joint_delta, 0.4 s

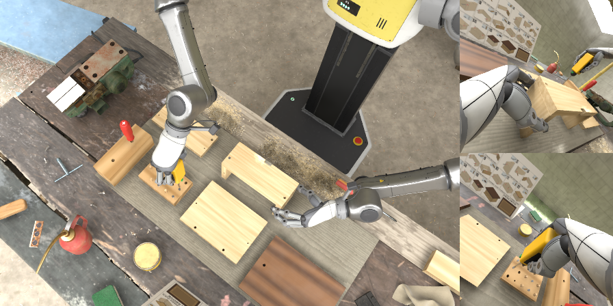R joints 88 50 -106 95 50 -43 84, 765 -165 1008, 0 0 -100, 100 9 0, 35, tips 14 24 134, 26 75 136, 8 76 135, -12 46 61. L joints 23 48 -59 95 17 7 107, 599 116 891, -2 -94 -33, -100 2 0, 85, tips 10 0 134, 26 -103 137, 7 -100 136, -10 -100 132. Torso joints 811. Base. Camera 999 182 2055, -33 -23 -92, -61 79 2

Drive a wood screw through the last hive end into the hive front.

R501501500501501499500485t506544482i497475492m498477491r500500500 L499500501500499500498485t493452494i499517502m499517498r500508500 B500500500
